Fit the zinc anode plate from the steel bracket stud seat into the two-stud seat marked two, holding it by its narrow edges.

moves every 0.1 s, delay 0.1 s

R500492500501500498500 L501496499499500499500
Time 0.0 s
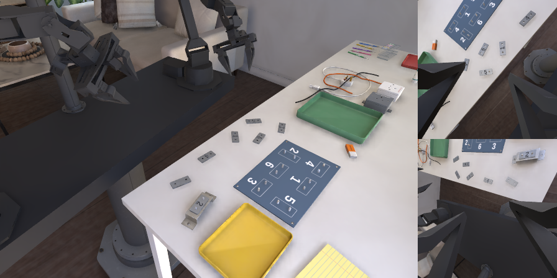C540 R458579388547585524487534407066 L530601464521584450409535521066

L500495490499506497500
L499493476499515494500
L496494459500527490500
L494497445501537488495
L491501438502545485500
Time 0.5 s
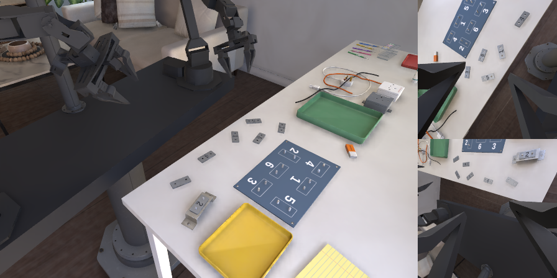C540 R458579388547585524487534407066 L529601458517583447416540537061

L490504434501550482500
L489505434499553480500
L488506435497554478496
L488507437495554477500
L488507438492554476497
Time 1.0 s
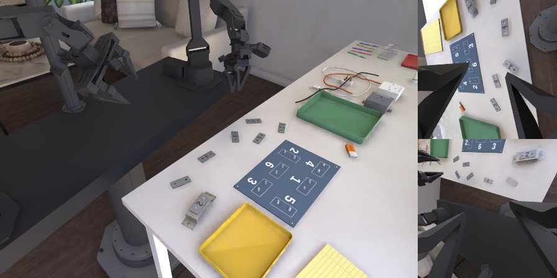C540 R458579388547585524487534407066 L524604433497582443482555581057

L487508440490554476500
L487508441488553475500
L486510442486551474500
L486511443485550474495
L485512443483549473500
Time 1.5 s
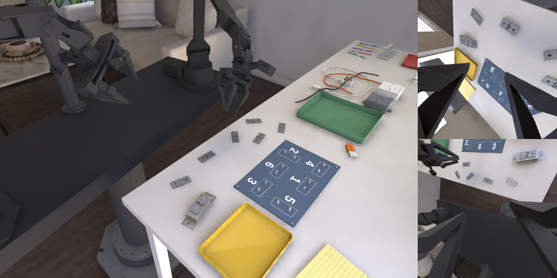C540 R458579388547585524487534407066 L519609413483578440552559562049

L485513443481549472500
L483516442479548472500
L483518441478547472496
L481521442477544472500
L480523443477541473497
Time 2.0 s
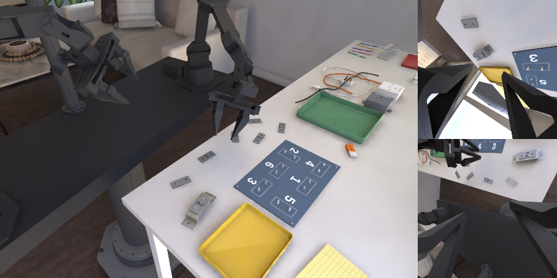C540 R458579388547585524487534407066 L514617392470572437593536497045

L480524447478536476500
L481524451481530480500
L483522459486521486500
L485519467
L488513475495505497500
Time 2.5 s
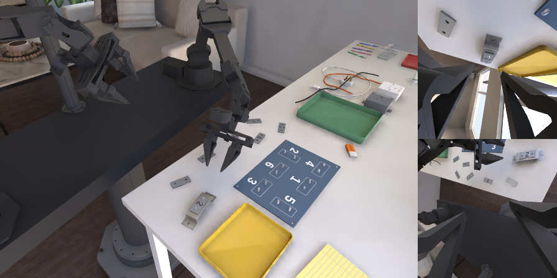C540 R458579388547585524487534407066 L507629374462566436587502451042

L491508481497501499497
L495502486497500499497
L497497490
L499493492
hold
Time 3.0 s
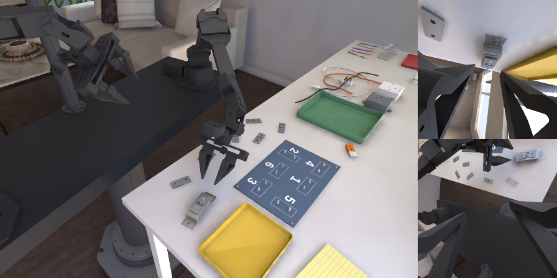C540 R458579388547585524487534407066 L504635370461566436586500448039

hold
hold
L497492488496499503495
L493494481495499506500
L490497475494499508500
L488499473494499509500
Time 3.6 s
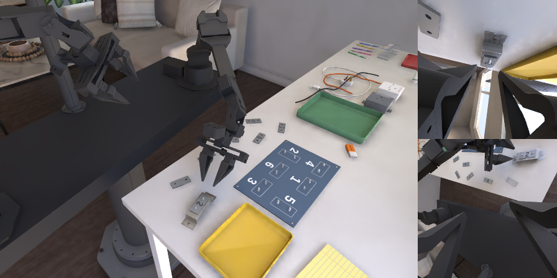C540 R458579388547585524487534407066 L503635368460564434586501449034

L487501474495499507500
L488503477
L489503480
L492503483497500501500
L495501486
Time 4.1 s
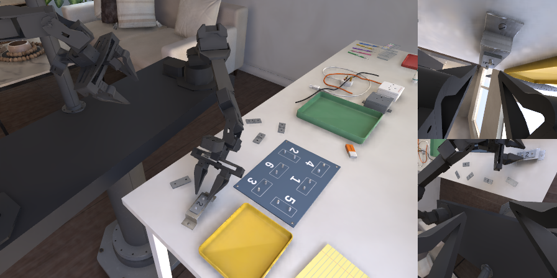C540 R458579388547585524487534407066 L499639360456558432586507450034

L498499489
L499495492
L499493494
hold
hold
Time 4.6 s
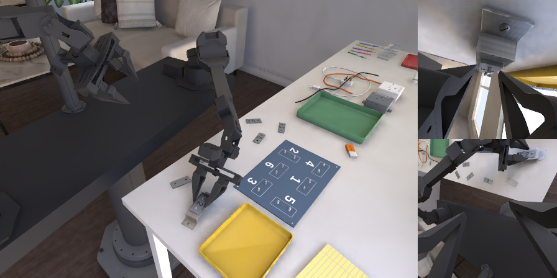C540 R458579388547585524487534407066 L498642357456558432586507450034

hold
L499491496498499500483
hold
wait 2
L500481495497500500500
L499464494494500499490
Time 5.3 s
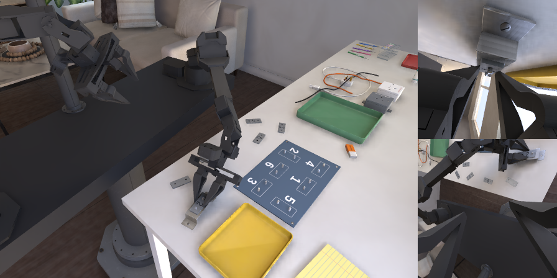C540 R458579388547585524487534407066 L498642357456558432586507450024

L499452494493501499500
L500446494
L502441496494500499500
L507439501496498499500
L514439506499494497500
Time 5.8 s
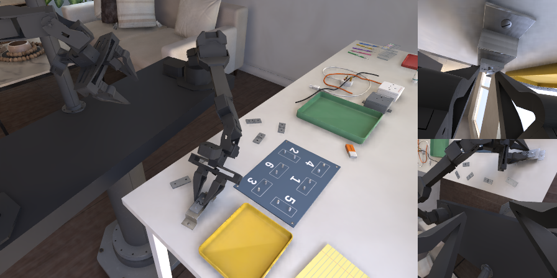C540 R458578388547585524487534407066 L498641357455558432586507450024

L522442511502490496500
L528445514504486495500
L531448517505483493500
L533451520506481492500
L533453522506479491500
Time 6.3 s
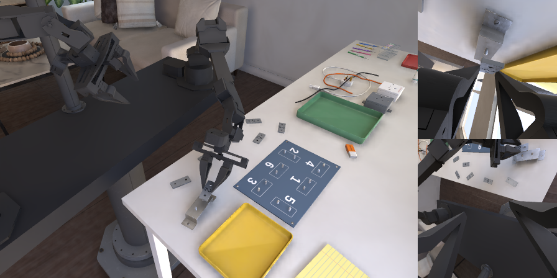C540 R458578388547585524487534407066 L506633364468568434593510465024

L535455524505476490500
L537457526505473489500
L539459528503471487500
L540460530500470486500
L542462531497470485500
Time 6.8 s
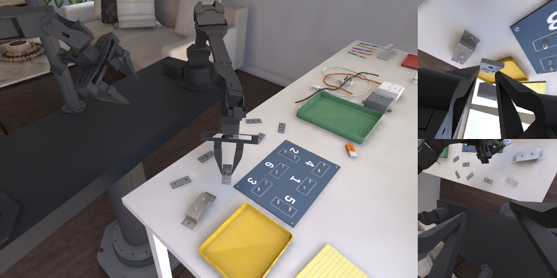C540 R458578388547585524487534407066 L518631374495580440600504497024

L543463531493471485500
L544465531490473485500
L545467531487475485500
L545469531485478487500
L546471532484480489500
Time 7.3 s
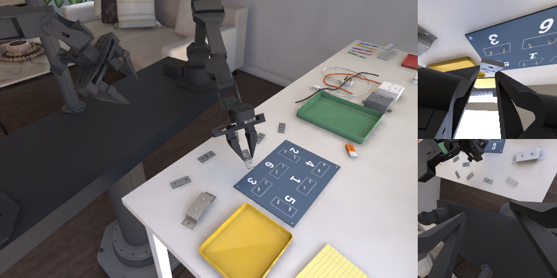C540 R458578388547585524487534407066 L535630387533578446591488539024

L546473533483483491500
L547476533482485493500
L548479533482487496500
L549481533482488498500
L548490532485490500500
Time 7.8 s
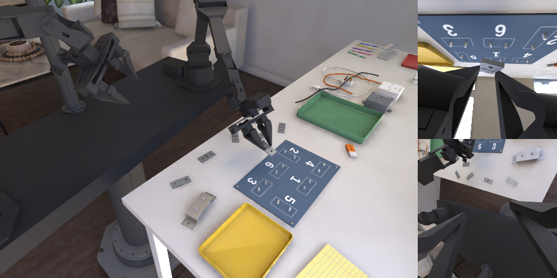C540 R458578388547585524487534407066 L552630401554565446576491565024

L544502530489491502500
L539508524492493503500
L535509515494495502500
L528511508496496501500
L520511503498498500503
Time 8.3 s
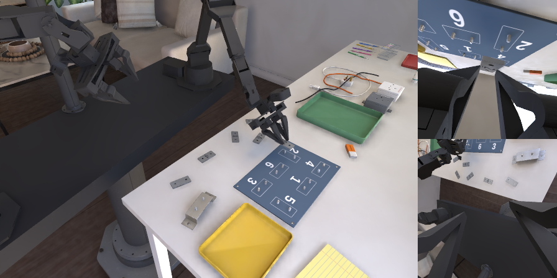C540 R458578388547585524487534407066 L569634412559559445566505575014

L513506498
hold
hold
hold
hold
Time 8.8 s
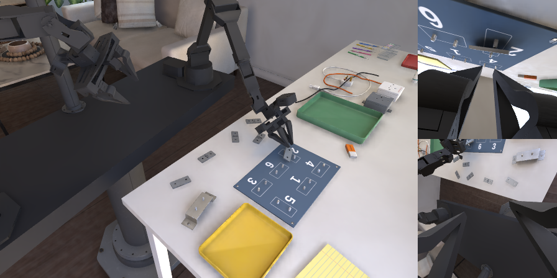C540 R458578388547585524487534407066 L573638413559559445565505576017

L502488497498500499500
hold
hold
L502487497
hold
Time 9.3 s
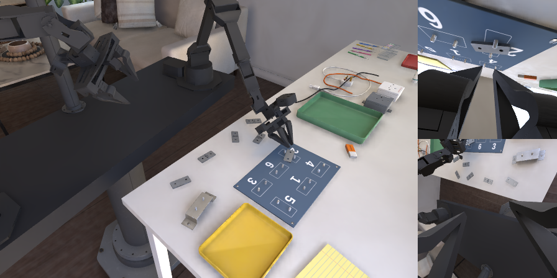C540 R458578388547585524487534407066 L573639413559560446565505576017

L503481496498500496505
L504466496500500489500
L505454496503500484505
L506451498509500482500
L507452499513500484504
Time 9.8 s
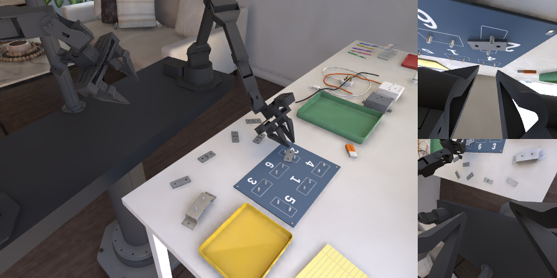C540 R458578388547585524487534407066 L574637414564558449565495575027

L507457501516500489500
L507463502517501494505
L508465503516503499500
L508467504514506503504
L509467504512508506500
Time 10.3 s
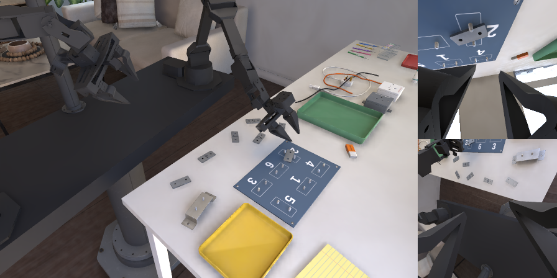C540 R458578388547585524487534407066 L575633416567565464568466565040

L509468504509511509500
L509468503507513510500
L508472503505515512500
L507480503503517513500
L506487504502519515500
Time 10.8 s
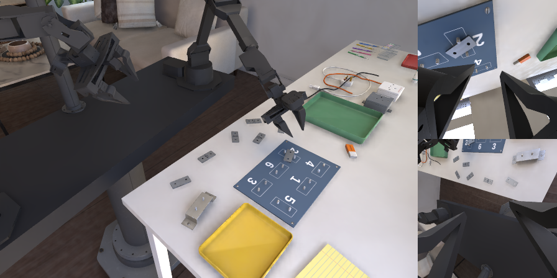C540 R458578388547585524487534407066 L577632420549581469584465542040

L506489504499521516500
L506490504496523517500
L506492504493524518500
L506495504489526519500
L505495504484528519500
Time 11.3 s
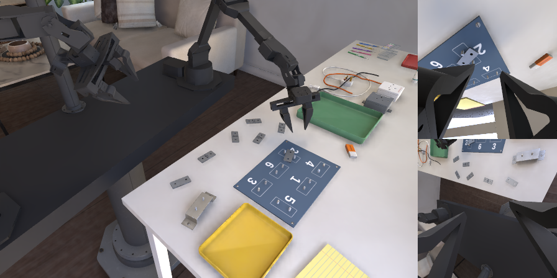C540 R458578388547585524487534407066 L578632423518590459598485510040

L505495503478528518500
L506495502474527516500
L506495501471523514500
L505495500472519511500
L504496499475514508500
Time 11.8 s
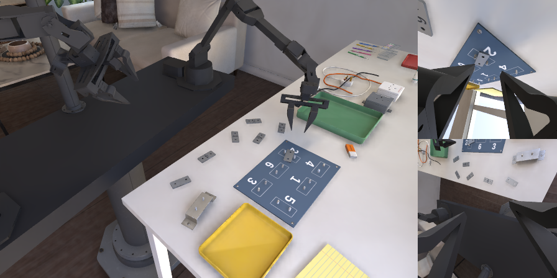C540 R458578388547585524487534407066 L578633425478574437596505472040

L503497496481509505500
L503498495488505502500
L502497494
hold
L502494496
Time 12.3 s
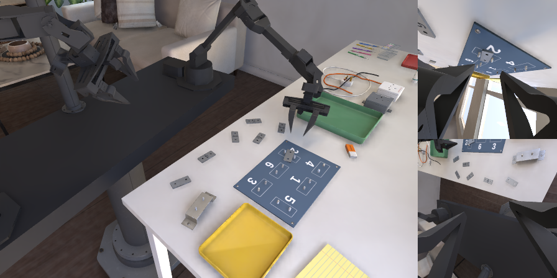C540 R458578388547585524487534407066 L578635424467560427592504461040

hold
hold
L499498491497501499497
L496504486
L493509481496502500500
L493512479496502500500
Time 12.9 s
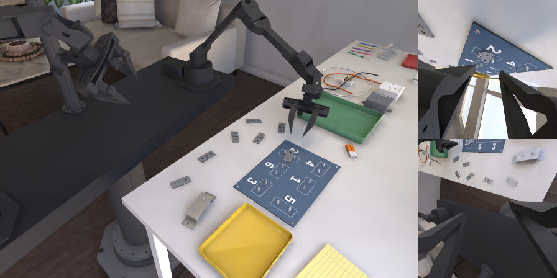C540 R458578388547585524487534407066 L578636423466559427592505461037

L493512480496501500500
L494511481
L496509483
L498507485
L499504487
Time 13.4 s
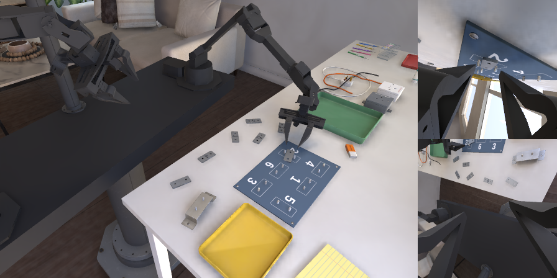C540 R458578388547585524487534407066 L574643417464557426591505459037

L500501489
hold
L502496494
L503495495
hold
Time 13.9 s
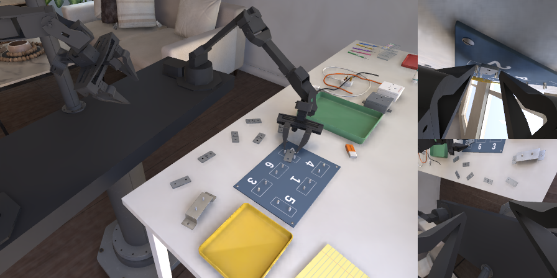C540 R458578388547585524487534407066 L573646415464557426591505459037

hold
L503494495498500499480
hold
hold
hold
R501492500502501498500 L502492497
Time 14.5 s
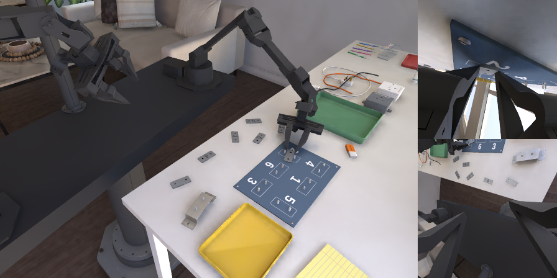C540 R458578388547585524487534407066 L573646414464556426591505459024

R507491498508508500500 L502482497498501498490
R514491495516518504500 L501470497497501497500
R521494492524529509500 L500465498
R525498489529536514497 L500459498
R527501488533542519500 L498452496497501496500
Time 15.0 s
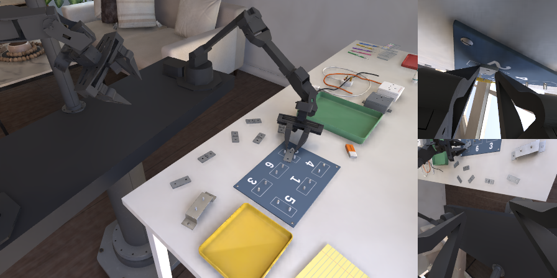C540 R460578387547584528471544415066 L573646415463557426591506459024

R527502488536545523495 L495448495
R527503488538547526500 L489445493
R526503488538547527500 L485441490496501495500
R525503489538547529500 L478438488496502495500
R524502489539547530496 L471436487497502496500
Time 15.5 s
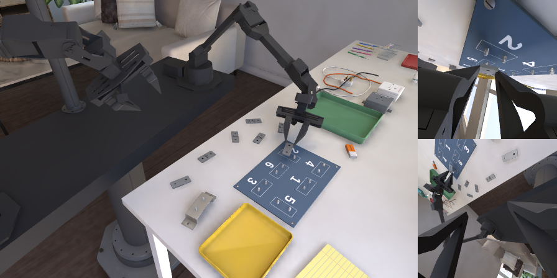C540 R470582382540582540419552475061 L570638414463557427591506458024

R523502490539545532500 L464435485497502496500
R523501490539544533500 L458434483497503497500
R523501491539543535500 L452433480497504497500
R522501492539542536497 L447432478497504497500
R521503492539540538500 L445431476496505497500
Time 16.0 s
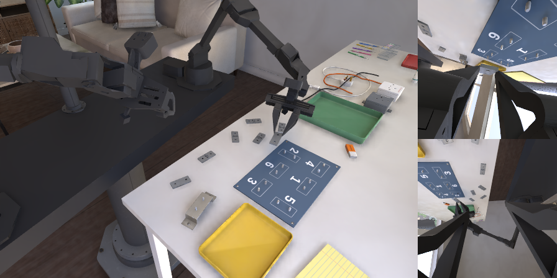C540 R478585378535574558413504549057 L556623409460558429589507455024

R520505492539539539500 L446432474494505496500
R520505492540537541500 L450437474494506496500
R521504493540536542496 L456445474494506496500
R521504493541534543500 L464460475495505497500
R521504493541532543500 L470474478496504498500
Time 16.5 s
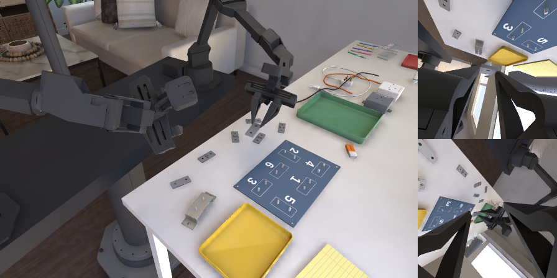C540 R485589376535558574466434567050 L536609400455558432586508449024

R522505493542530544500 L478480481
R522505493542528544497 L485484484
R524503494543526545500 L492486488
R526500494544524544500
R528501495545521544500 L499490494498500499500
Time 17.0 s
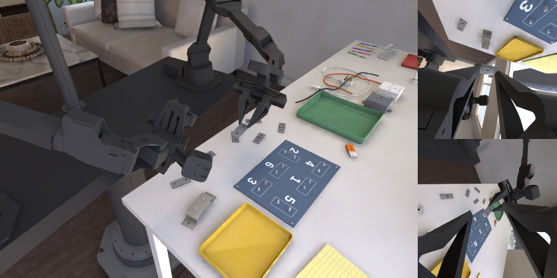C540 R494592373540535585538410519047 L527605394453557433584506446024

R528502496545519543496
R528503499543516541500
R528502501541513538500
R526502504538509533500
R524502508534507528497
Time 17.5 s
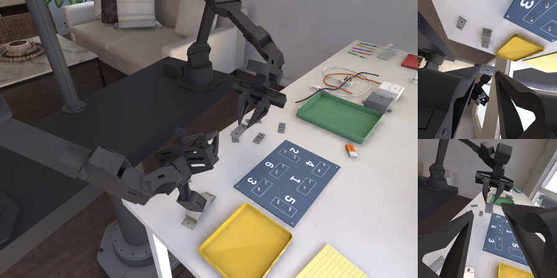C540 R504596372550511586580456459043 L527604394453557433584506446024

R522503510526505521500
R520503512518503514500
R517501512511502507500
R513499511
R509496508503501500500
